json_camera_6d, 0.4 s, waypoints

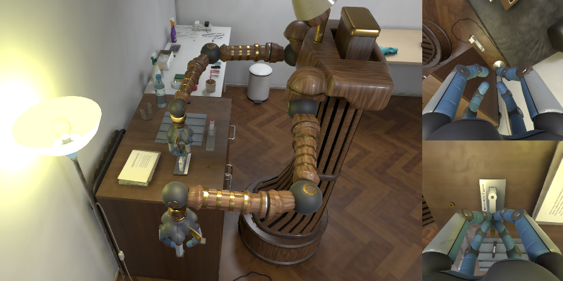R -151 61 1623, 1 75 66, -63 -51 58, 12, tips 0 -15 177, 16 1 177, 1 16 177, -15 -1 177. L -108 376 1145, 1 74 67, 3 67 -74, 33, tips 0 26 179, 26 0 179, 0 -26 178, -27 0 179. Base. Camera 2062, 0 -74 -67
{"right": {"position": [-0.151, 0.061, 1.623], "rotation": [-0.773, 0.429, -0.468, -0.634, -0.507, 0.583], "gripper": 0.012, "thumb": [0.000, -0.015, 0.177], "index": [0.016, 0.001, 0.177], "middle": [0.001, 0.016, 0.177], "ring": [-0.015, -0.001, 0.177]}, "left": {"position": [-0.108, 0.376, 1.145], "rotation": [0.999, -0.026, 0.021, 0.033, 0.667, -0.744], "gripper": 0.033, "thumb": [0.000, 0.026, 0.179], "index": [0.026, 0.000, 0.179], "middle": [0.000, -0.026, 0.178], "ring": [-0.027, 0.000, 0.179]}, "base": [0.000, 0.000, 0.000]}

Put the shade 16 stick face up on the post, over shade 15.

{"right": {"position": [-0.151, 0.072, 1.632], "rotation": [-0.772, 0.429, -0.469, -0.635, -0.507, 0.582], "gripper": 0.000, "thumb": [0.000, -0.014, 0.176], "index": [0.011, 0.000, 0.175], "middle": [0.000, 0.012, 0.174], "ring": [-0.010, 0.000, 0.174]}, "left": {"position": [-0.108, 0.376, 1.145], "rotation": [0.999, -0.026, 0.021, 0.033, 0.667, -0.744], "gripper": 0.033, "thumb": [0.000, 0.026, 0.179], "index": [0.026, 0.000, 0.179], "middle": [0.000, -0.026, 0.178], "ring": [-0.027, 0.000, 0.179]}, "base": [0.000, 0.000, 0.000]}
